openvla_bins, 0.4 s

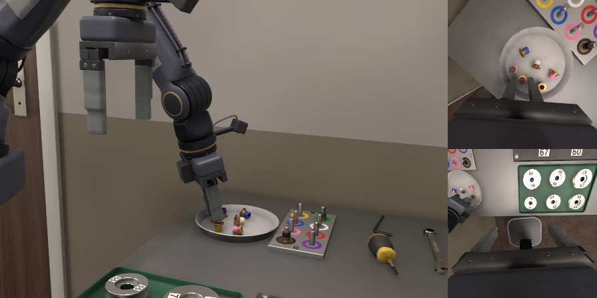R -130 -42 574, -3 97 22, -27 20 -94, 110. L -17 118 844, 21 93 30, 34 22 -91, 24. Camera 327, 3 -97 -22

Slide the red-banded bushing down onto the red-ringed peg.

128 128 128 128 128 128 255 128 124 127 128 128 128 0
